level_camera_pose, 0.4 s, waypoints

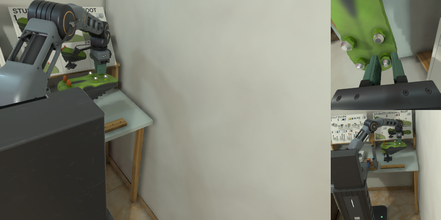R -245 473 960, 1 100 0, -59 0 80, 24. Base. Camera 689, 8 57 82, 99 -14 0
R439618490501600500441500580024 B500500500

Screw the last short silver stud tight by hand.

R439618490501600500441500580010
